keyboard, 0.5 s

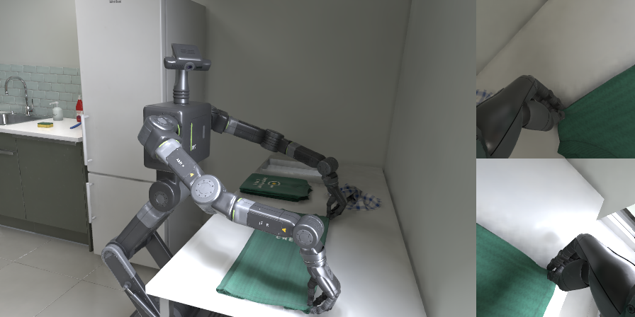R 235 624 806, -31 94 10, 90 33 -30, 0, tips 14 38 125, 22 50 126, 2 51 125, -12 47 122, -28 49 109. L 432 624 1393, -30 95 10, -90 -32 30, 0, tips 18 -40 124, 22 -54 126, 5 -47 126, -12 -47 121, -27 -49 110. Base. Camera 1450, 1 26 96, 100 -4 0

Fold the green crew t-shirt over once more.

R> z36 thumb -6 -58 22 index 3 47 12 middle -1 33 6 ring -1 23 0 little 0 23 0 L> z35 thumb -6 60 23 index 3 -46 12 middle -1 -36 6 ring 0 -21 0 little -1 -23 0
